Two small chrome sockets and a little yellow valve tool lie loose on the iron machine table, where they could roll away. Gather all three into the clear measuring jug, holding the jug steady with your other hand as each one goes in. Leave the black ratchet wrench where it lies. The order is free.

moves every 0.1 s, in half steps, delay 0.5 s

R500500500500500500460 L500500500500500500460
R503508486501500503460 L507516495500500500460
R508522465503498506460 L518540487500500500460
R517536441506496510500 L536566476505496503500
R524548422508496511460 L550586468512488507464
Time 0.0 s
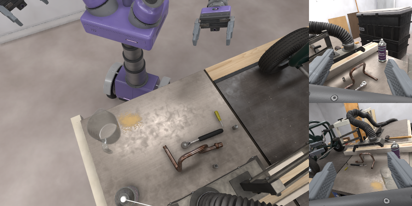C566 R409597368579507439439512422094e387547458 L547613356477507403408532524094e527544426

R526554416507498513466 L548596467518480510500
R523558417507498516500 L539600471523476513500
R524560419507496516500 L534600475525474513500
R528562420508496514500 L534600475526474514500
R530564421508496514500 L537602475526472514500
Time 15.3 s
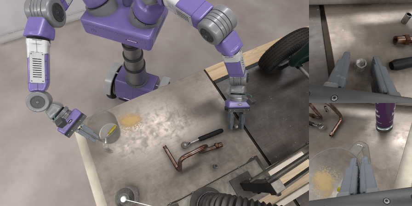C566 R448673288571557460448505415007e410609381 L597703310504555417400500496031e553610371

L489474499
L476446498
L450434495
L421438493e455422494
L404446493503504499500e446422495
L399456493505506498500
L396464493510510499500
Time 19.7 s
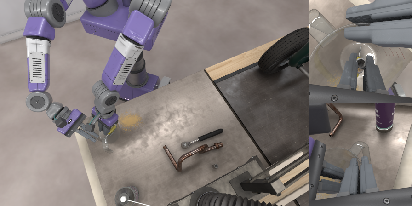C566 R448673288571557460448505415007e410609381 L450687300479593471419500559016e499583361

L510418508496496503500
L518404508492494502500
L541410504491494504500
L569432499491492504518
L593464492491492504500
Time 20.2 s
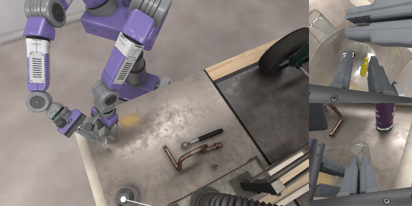C566 R448673288571557460448505415007e410609381 L451684300479593471419500559030e500582362

L603488488491494504500
L608502486491492504500
L608504486491492504500
L608504486491492504500
L609504485491494504500
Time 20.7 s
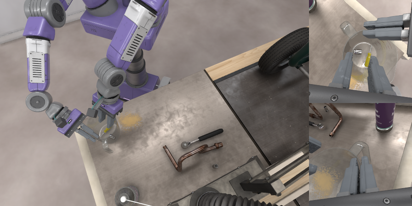C566 R448673288571557459448505415007e410609381 L458664301478591464416501555030e510567373

L609506484491494504500
L609504485490492506500
L608504486490492506500
L610506487491492504500
L610506487491492504500
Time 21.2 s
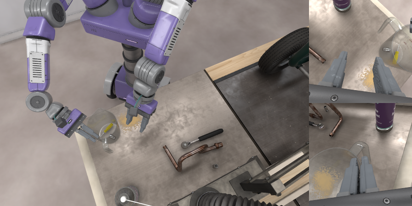C566 R448673288571557460448505415007e410609381 L489661298477586454412502548048e527565379

L610506487491492504500
L611506485489492503500
L611506485488492505500
L609506485490492506500e569572536
L609508485491492504500e562580532
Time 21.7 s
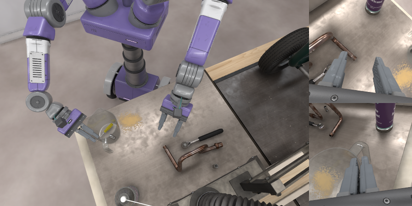C566 R448673288571557460448505415007e410609381 L515662294477581446409502542048e546572386

L606516478491492504500e548582522
L597528473491492504500e533586507
L574552461489492503500e518594485
L548574451489492503500e502600467
L519586444490492506500e488602455
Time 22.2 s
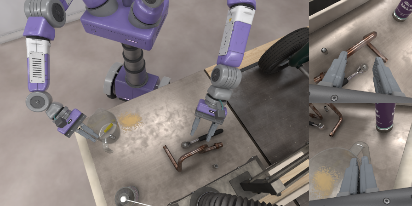C566 R448673288571557460448505415007e410609381 L548664290478574436406502535048e565587395

L505586446491494504500e477596455
L496570454492494502500e474576460
L491552466493496501500e475552470
L492526482e486526481
L497508494e495510497
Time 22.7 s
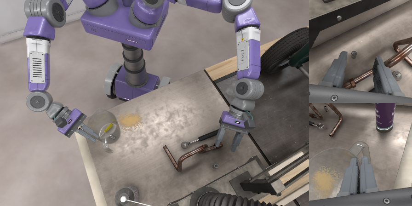C566 R448673288571557460448505415007e410609381 L571675281480567428404501527048e573612394

hold
hold
L497514494
L493530487
L491536484
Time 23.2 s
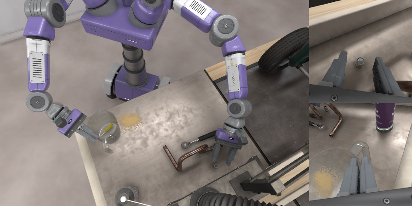C566 R448673288571557460448505415007e410609381 L571691271481562424403500524048e567630385

L494534485
L494530485
L498526487
L498516492
hold
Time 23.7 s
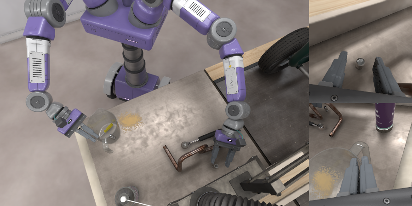C566 R448673288571557459448505415007e410609381 L571694270481561423403500524048e565634384

hold
hold
L500500500500498500461
hold
hold
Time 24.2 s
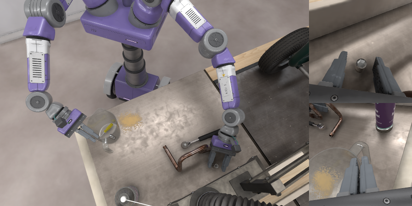C566 R448673288571557460448505415007e410609381 L569702266481562423403500524048e559641379

L502500501
hold
hold
hold
hold
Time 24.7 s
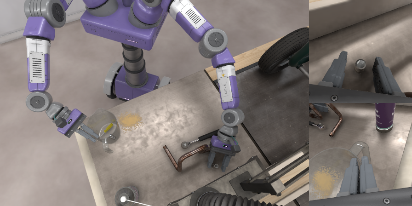C566 R448673288571557460448505415007e410609381 L569702266482561423403500523048e559641379

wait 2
L497470501503502499500
L495440502505504498500
L486414504509506496500
L473404508510510494500
L457402513512510495500
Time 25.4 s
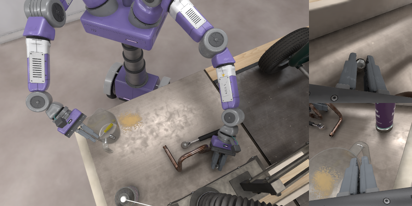C566 R448673288571557460448505415007e410609381 L569702266482561423403500523018e560641379

L440412517514510496500
L423428519515510494500e487400499
L411442522515510494500e477406496
L402456524513510493500e472418496
L396468527513512493500e465428492
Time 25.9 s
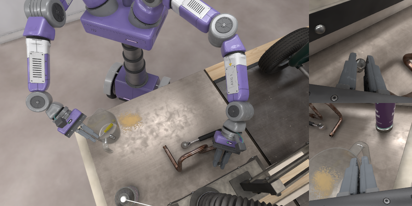C566 R448673288571557459448505415007e410609381 L565682268480567428404502528018e564625380

L393478528514512496500e460436490
L393480528514510496500e458444486
L392482530513510493500
L393486533513510493500
L394488535515510494500
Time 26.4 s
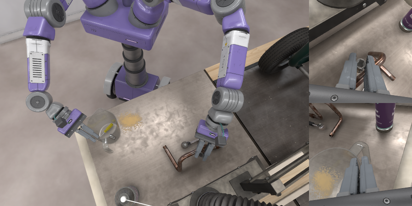C566 R448673288571557459448505415007e410609381 L542666274478576439407503537018e560599380

L394490535515510494500
L395490538513510493500
L395492541512510495500
L395492541514510496500
L395494541515510494500
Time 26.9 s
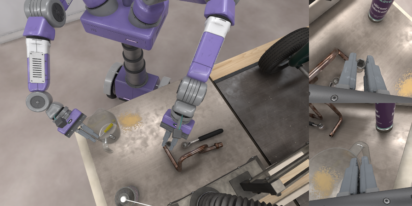C566 R448673288571557459448505415007e410609380 L513661282477584451411503546018e548584377

L395496542513510493500
L397500542509508496500
L400516536505506498500
L406538530503502499500
L426566519
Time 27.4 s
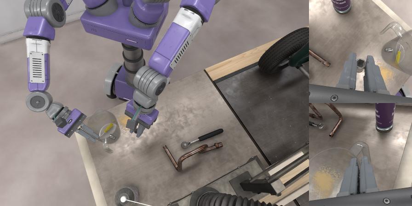C566 R448673288571557459448505415007e410609380 L484659293478591464416501554018e535577373

L449586506
L474586497
L489574494
L495558493
L496542495
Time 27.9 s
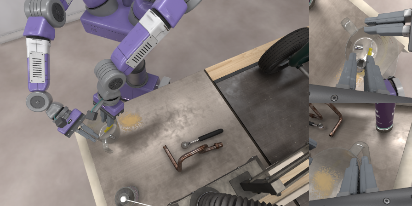C566 R448673288571557459448505415007e410609380 L457664302479593471419500559018e520577367

L498522499
hold
hold
hold
hold
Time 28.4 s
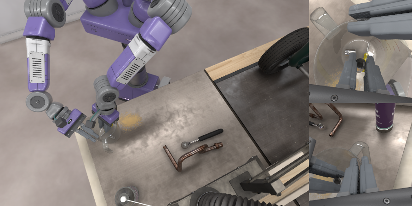C566 R448673288571557460448505415007e410609381 L452683302479593471419500559018e512587359

L501500498500500500512
hold
L500500500
hold
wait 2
L502488501
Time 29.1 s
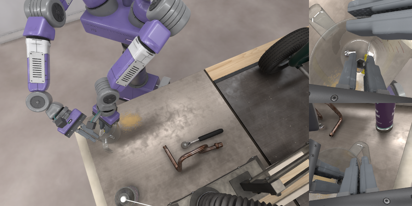C566 R448673288571557460448505415007e410609380 L452686301479593471419500558018e511589359

L503464504499498502500
L505436507496494503500
L509416509490488506500
R500500500500500500525 L512412525484482507500
L518424546484480507500
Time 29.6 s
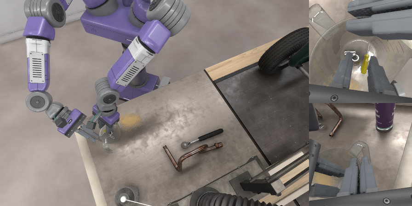C566 R448673288571557460448505415007e410609381 L452686302479593471419500558030e511589359

L522440564484482507518
L526452573484482507500
L525464571486482508500
L519474556492486507500
R500500500 L511486534495492504500
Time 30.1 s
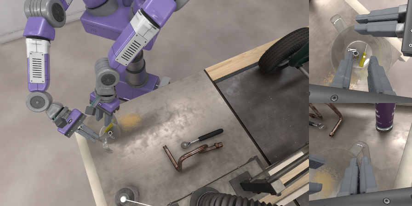C566 R448673288571557460448505415008e410609381 L454666306478589461413501550030e514575367

L505496512
R493494505 L500500500500498500500
R478484511
R462468520
R450458529
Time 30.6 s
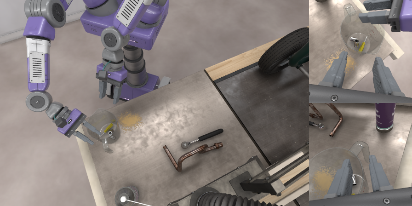C566 R448673288571557460448505415032e410609380 L460655323479582447407500537048e516556385

R444450531e474440522
R447446530
R457448524
R468458517
R481476510
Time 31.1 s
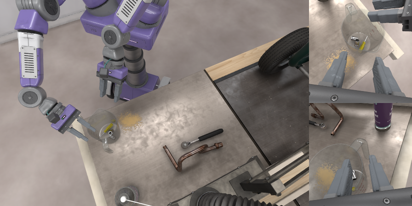C566 R442668292571557459448505415032e406603382 L460655324480582447407500536048e517556386

hold
R500498500
hold
hold
R500500500
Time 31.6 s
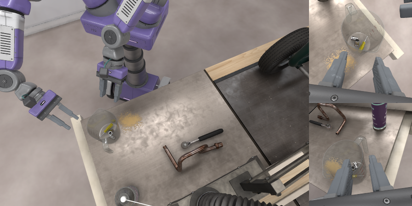C566 R431656298571557459448505415032e400589388 L460655324480582447407500536048e517556387

hold
hold
hold
hold
hold
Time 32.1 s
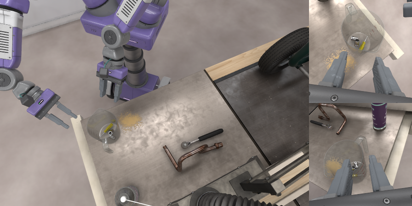C566 R430655298571557460448505415032e400588389 L460655324480582447407500536048e517556387

hold
hold
hold
hold
hold
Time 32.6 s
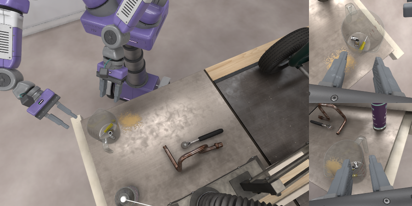C566 R430655298571557460448505415032e400588389 L460655324480582447407500536048e517556387

done
